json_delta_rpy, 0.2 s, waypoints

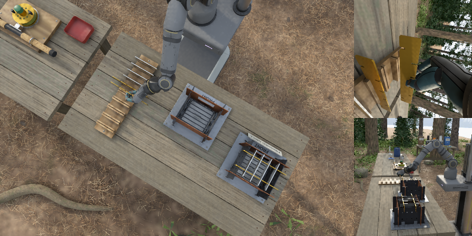R 577 -80 891, 2 -77 -64, 100 0 2, 0, tips 12 36 104, 18 44 105, 2 45 104. Base. Camera 695 234 1919, -12 -7 -99, -50 86 0

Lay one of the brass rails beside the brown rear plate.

{"arm": {"position": {"x": -0.8, "y": 80.6, "z": 70.0}, "rotation": {"roll": -0.1, "pitch": -3.1, "yaw": 1.0}, "thumb": {"thumb_x": 5.2, "thumb_y": 32.3, "thumb_z": -20.0}, "index": {"index_x": -2.5, "index_y": -22.0, "index_z": -12.5}, "middle": {"middle_x": 1.9, "middle_y": -10.5, "middle_z": -5.6}}, "base": {"forward": 0.1, "left": 0.1, "turn_left": 0.0}}
